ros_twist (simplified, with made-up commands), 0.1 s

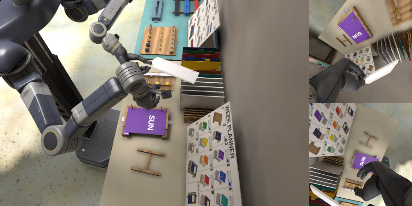R 551 -99 339, 16 84 -53, -10 -52 -85, 29, tips 15 25 124, 24 68 125, 6 69 125, -10 40 66, -21 39 60. L 484 15 359, 99 12 -2, -5 51 86, 0, tips 14 -38 125, 24 -52 125, 5 -53 124, -11 -43 56, -22 -42 51. Base. Camera 694 -528 956, -19 52 -84, 96 28 -5

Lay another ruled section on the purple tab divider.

right_twist: {linear: {x: 0.043, y: 0.108, z: 0.139}, angular: {x: 0.02, y: 0.00, z: -0.25}}
right_gripper: {position: 0.029}
right_thumb: {thumb_x: 0.000, thumb_y: 0.000, thumb_z: 0.000}
right_index: {index_x: 0.000, index_y: 0.000, index_z: 0.000}
right_middle: {middle_x: 0.000, middle_y: 0.000, middle_z: 0.000}
right_ring: {ring_x: 0.000, ring_y: 0.000, ring_z: 0.000}
right_little: {little_x: 0.000, little_y: 0.000, little_z: 0.000}
left_twist: {linear: {x: 0.001, y: 0.003, z: 0.000}, angular: {x: 0.00, y: 0.00, z: 0.00}}
left_gripper: {position: 0.001}
left_thumb: {thumb_x: 0.000, thumb_y: 0.000, thumb_z: 0.000}
left_index: {index_x: 0.000, index_y: 0.000, index_z: 0.000}
left_middle: {middle_x: 0.000, middle_y: 0.000, middle_z: 0.000}
left_ring: {ring_x: 0.000, ring_y: 0.000, ring_z: 0.000}
left_little: {little_x: 0.000, little_y: 0.000, little_z: 0.000}
cmd_vel: {linear: {x: 0.000, y: 0.000}, angular: {z: 0.00}}
